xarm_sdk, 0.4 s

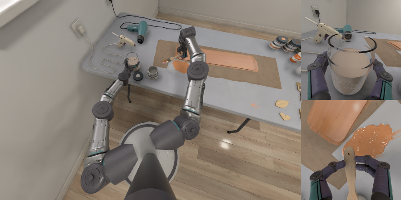R 421 -459 90, 15 -22 -97, -99 -3 -14, 15, tips 0 -14 85, 8 11 86, -8 12 84. L 538 -147 70, 76 -63 -17, -64 -77 0, 74, tips 0 43 96, 8 -43 97, -8 -43 97. Camera 32 -26 596, 35 -18 -92, -45 -89 0
right.set_servo_cartesian([421.0, -458.9, 90.3, -171.5, -12.6, -90.1])
right.set_gripper_position(152)
right.move_thumb(0.0, -14.4, 84.7)
right.move_index(7.6, 11.4, 85.5)
right.move_middle(-7.6, 12.1, 84.3)
left.set_servo_cartesian([538.4, -147.0, 69.6, -179.8, -80.2, -39.8])
left.set_gripper_position(760)
left.move_thumb(0.0, 43.0, 96.5)
left.move_index(7.6, -42.8, 97.1)
left.move_middle(-7.6, -42.6, 97.2)

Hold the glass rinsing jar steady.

right.set_servo_cartesian([458.7, -403.5, 111.2, -162.2, -10.2, -71.9])
right.set_gripper_position(4)
right.move_thumb(0.0, -0.7, 75.5)
right.move_index(7.6, -1.4, 77.5)
right.move_middle(-7.6, 1.4, 78.7)
left.set_servo_cartesian([538.4, -146.9, 69.4, -179.9, -80.2, -39.8])
left.set_gripper_position(603)
left.move_thumb(0.0, 33.0, 97.5)
left.move_index(7.6, -34.8, 98.0)
left.move_middle(-7.6, -34.5, 98.2)
